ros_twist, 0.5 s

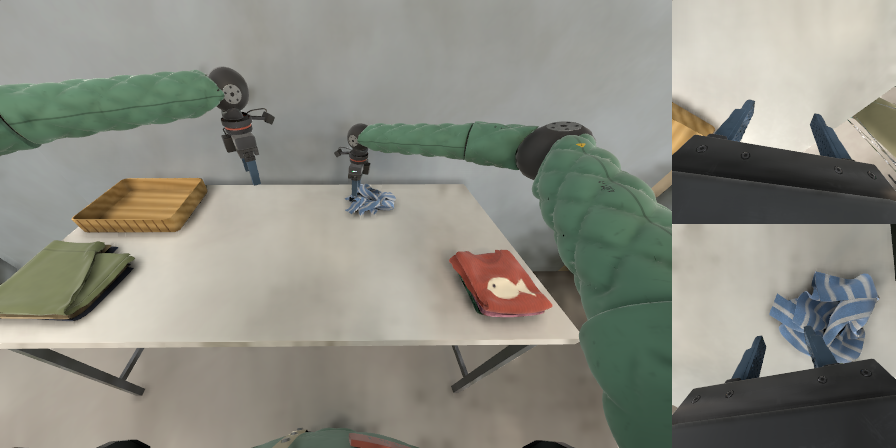R 917 -79 921, 0 0 -100, 96 -29 0, 54. L 719 243 1102, 0 0 -100, -86 -50 0, 79. Base. Head 0 42. Camera 149 2 1430, 74 0 -68, 0 -100 0

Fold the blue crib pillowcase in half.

right_twist: {linear: {x: 0.006, y: 0.023, z: -0.029}, angular: {x: 0.00, y: 0.02, z: 0.66}}
right_gripper: {position: 0.047}
left_twist: {linear: {x: 0.000, y: 0.000, z: 0.000}, angular: {x: 0.00, y: 0.00, z: 0.00}}
left_gripper: {position: 0.079}
cmd_vel: {linear: {x: 0.000, y: 0.000}, angular: {z: 0.000}}
head: {pan: 0.00, tilt: 0.00}
